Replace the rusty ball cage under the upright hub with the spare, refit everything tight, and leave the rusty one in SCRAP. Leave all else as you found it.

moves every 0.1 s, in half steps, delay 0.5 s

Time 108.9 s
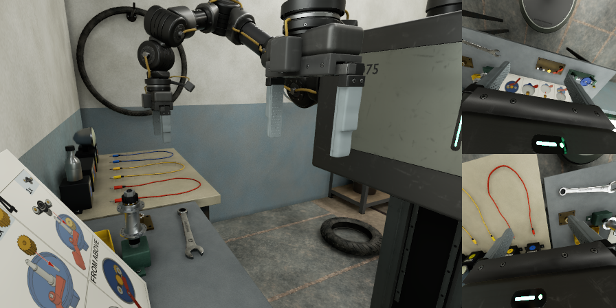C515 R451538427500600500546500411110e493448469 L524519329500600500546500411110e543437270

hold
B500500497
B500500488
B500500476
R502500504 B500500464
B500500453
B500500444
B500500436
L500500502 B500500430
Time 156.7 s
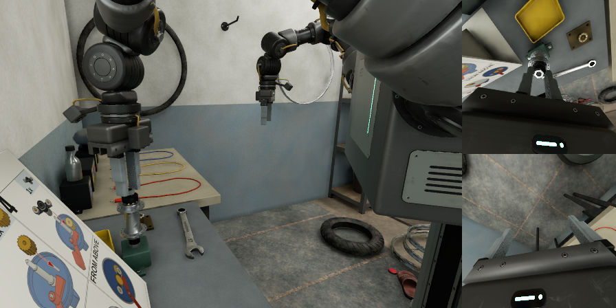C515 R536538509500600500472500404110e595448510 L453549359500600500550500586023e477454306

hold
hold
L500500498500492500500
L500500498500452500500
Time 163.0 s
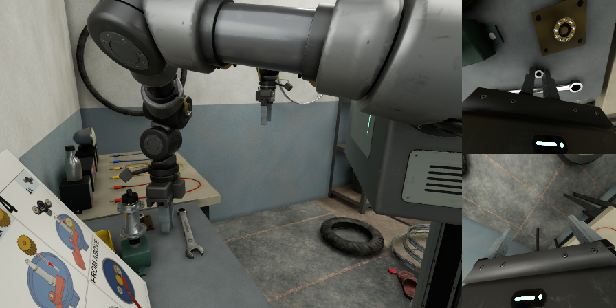C515 R536538509500600500472500404110e595448510 L462586388500600500507500600016e472482337

L500478498500512500500
L498458496500528500500
L498440492500558500500
L497432486500586500507
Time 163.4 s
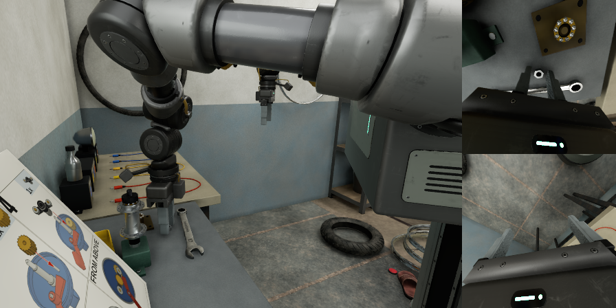C515 R536538509500600500472500404110e595448510 L462586388500600500507500600030e472482337

L495432480500600500500e511440474
L493434476500604500500e507450466
L491438472500608500500e506456462
L489442468500608500500e508458462
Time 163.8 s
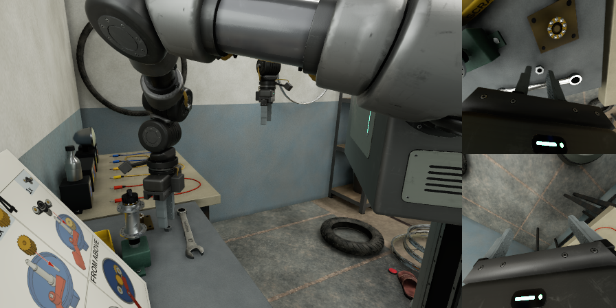C515 R536538509500600500472500404110e595448510 L461578387500600500530500595030e474475336

L489446466500610498500e510460460
L490448462500610498500e510460460
L490450458500610500500e510464458
L486452453500608500500e510466454
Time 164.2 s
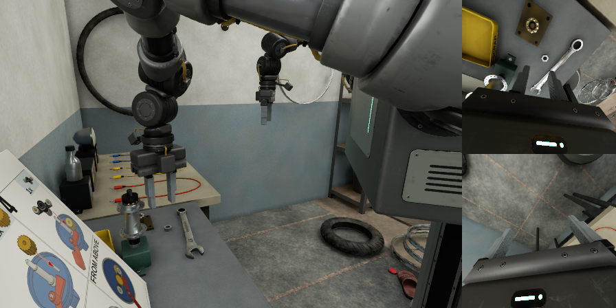C515 R536538509500600500472500404110e595448510 L460564382499600500587501549037e476463330

L486456447500608500500e506476450
L484460445500604500500e508476450
L484476445500592500500
L486494453498572500500
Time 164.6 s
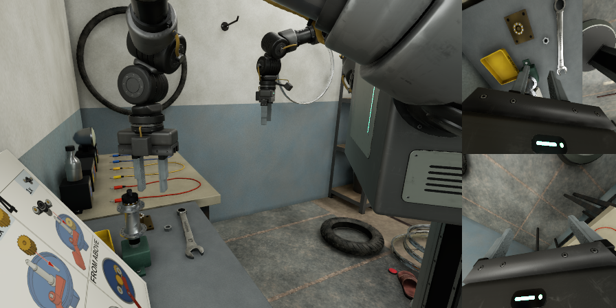C515 R536538509500600500472500404110e595448510 L458553374500600501596500471037e478455321

L491520470498550500500
L497538486500530500500
L498540496500514500500
L498530500
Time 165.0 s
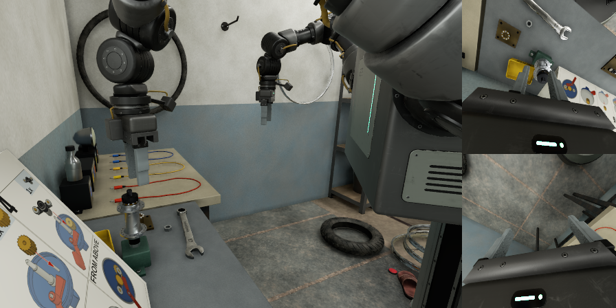C515 R536538509500600500472500404110e595448510 L454545363500600501552501414037e479449310

L500516500
hold
hold
hold
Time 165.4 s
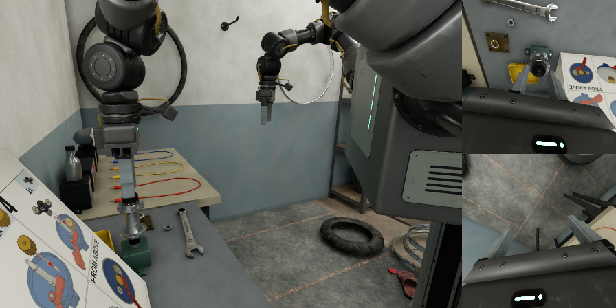C515 R536538509500600500472500404110e595448510 L453551359500600500528500404037e478452308

L500498500500500500463
L500498500500492500500
L500498500500450500500e490516490
L500500500500406500500e483532481
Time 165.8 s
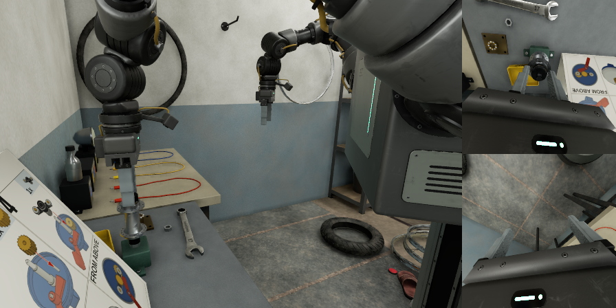C515 R536538509500600500472500404110e595448510 L453553359500600500528500404037e477453309

L500500500500384500500
L500500500500378500500
L500500500500378500500
L500500500500376500500
L500500500500378500500e492516494
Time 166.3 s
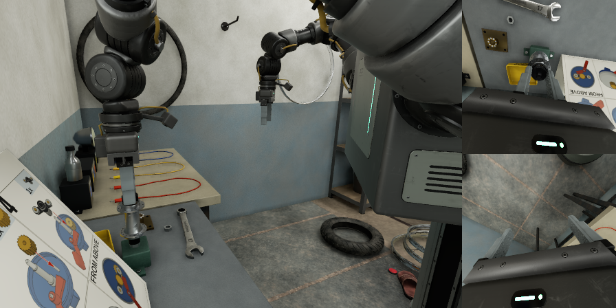C515 R536538509500600500472500404110e595448510 L453553359500600500550500413027e476456307

L500500500500378500500e496508496
L500500500500378500500
L500500500500378500500
L500500500500378500500e496512496
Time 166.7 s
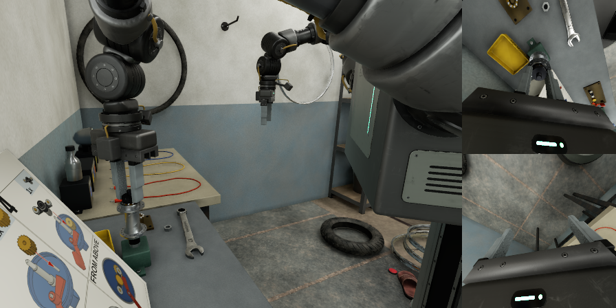C515 R536538509500600500472500404110e595448510 L453553359500600500599500484027e473461304

L500500500500378500500e500500500
L500500500500378500500e502494502
L500500500500378500500
L500500500500378500500e502496500
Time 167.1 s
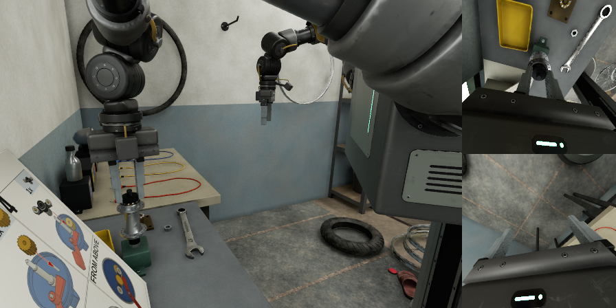C515 R536538509500600500472500404110e595448510 L453553359500600500574500567027e472464303

L500500500500378500500
L500500500500378500500e500500500
L500500500500378500500e502494502
L500500500500376500500
